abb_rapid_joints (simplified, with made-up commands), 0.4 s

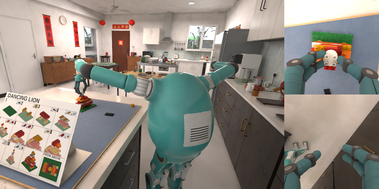R joints 78 105 -76 70 -72 88 -104, 363 -661 120, -1 -1 -100, -4 -100 1, 45, tips 0 -32 146, 12 30 146, -12 31 147. L joints 92 86 -81 61 -78 93 -53, 483 567 136, -1 2 -100, 66 -75 -2, 22, tips 0 19 144, 12 -19 146, -12 -20 146. Torso joints 477. Base. Camera -742 542 502, 88 -36 -31, -36 -93 4
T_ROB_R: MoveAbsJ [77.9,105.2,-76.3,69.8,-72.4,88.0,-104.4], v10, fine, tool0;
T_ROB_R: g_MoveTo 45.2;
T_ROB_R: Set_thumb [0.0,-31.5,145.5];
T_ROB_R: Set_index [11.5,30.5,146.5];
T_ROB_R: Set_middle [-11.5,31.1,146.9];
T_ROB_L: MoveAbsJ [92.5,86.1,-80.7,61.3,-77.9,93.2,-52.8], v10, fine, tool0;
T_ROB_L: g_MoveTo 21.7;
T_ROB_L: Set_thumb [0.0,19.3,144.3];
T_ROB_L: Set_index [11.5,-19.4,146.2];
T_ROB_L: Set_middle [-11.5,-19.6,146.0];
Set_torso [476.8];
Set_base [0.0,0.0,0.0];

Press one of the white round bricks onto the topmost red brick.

T_ROB_R: g_MoveTo 44.9;
T_ROB_R: Set_thumb [0.0,-31.5,145.6];
T_ROB_R: Set_index [11.5,30.1,146.4];
T_ROB_R: Set_middle [-11.5,31.4,146.7];
T_ROB_L: MoveAbsJ [92.2,86.2,-80.8,61.5,-78.0,92.8,-52.7], v10, fine, tool0;
T_ROB_L: g_MoveTo 7.2;
T_ROB_L: Set_thumb [0.0,-8.1,130.5];
T_ROB_L: Set_index [11.5,4.4,136.3];
T_ROB_L: Set_middle [-11.5,2.6,136.9];
Set_base [-0.1,0.1,0.0];
